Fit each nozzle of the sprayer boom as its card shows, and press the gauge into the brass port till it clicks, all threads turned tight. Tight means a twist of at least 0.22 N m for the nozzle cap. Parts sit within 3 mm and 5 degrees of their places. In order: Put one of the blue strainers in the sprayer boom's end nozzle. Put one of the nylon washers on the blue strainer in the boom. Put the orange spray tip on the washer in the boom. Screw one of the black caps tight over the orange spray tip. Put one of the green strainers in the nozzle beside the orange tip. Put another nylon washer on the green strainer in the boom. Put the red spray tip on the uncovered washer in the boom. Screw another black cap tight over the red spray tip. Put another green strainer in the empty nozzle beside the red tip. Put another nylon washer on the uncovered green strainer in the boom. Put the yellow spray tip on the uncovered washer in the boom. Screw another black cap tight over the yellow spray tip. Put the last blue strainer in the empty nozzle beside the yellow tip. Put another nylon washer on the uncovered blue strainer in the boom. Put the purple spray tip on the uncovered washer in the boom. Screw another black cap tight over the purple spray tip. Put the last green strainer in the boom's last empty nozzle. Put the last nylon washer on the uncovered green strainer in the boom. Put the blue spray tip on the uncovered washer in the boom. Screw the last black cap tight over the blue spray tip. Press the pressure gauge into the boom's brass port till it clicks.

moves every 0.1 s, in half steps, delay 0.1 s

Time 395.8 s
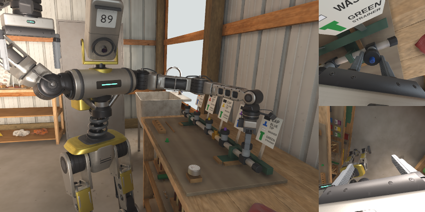C513 R415508393500600500428500431110e351474420 L596592461500600500447500415045e550534517

L500498500500604500500
L500498500498604501500
L500498500500604500500
L500498500500604500500
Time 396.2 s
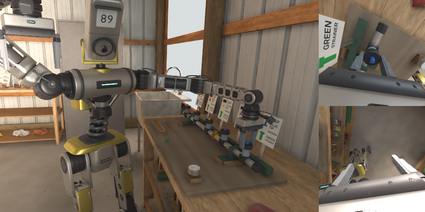C513 R415508393500600500428500431110e351474420 L596592461500600500403500476045e550534517

L500498500500606500500
L500498500501606502500e499496496
L500498500501604502500
L500498500500604500500
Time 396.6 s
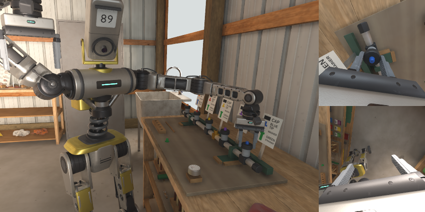C513 R415508393500600500428500431110e351474420 L596592461500600500414500551045e550534517

L500498500501604502500
L500498500501604502500e499492498
L500498500501604502500
L498498501501604502500
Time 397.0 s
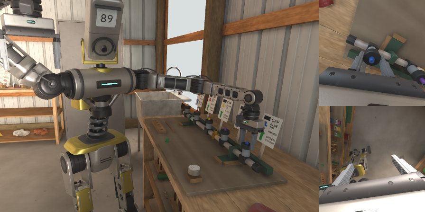C513 R415508393500600500428500431110e351474420 L596592461500600500474500597045e550533517

L498498501500604500500
L498498501502604499500
L500498500502598499500
L500498500502562499500e500490497
